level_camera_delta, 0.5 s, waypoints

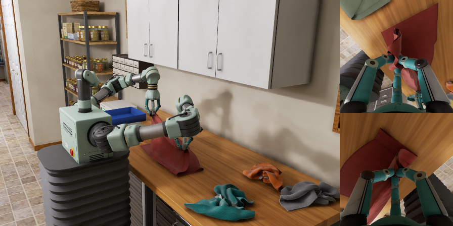R 74 633 1544, 0 100 1, -84 0 -55, 4, tips 0 -13 143, 7 3 143, -10 2 144. L -101 539 1865, -1 100 0, 83 1 55, 6, tips 0 9 145, 8 -7 145, -13 -4 144. Base. Camera 765, 0 28 96, 100 -1 0

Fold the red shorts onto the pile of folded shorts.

R502506501498500503516t500520487i473485477m531486475 L510509505500500500518t500475483i469520473m530514477 B500500500
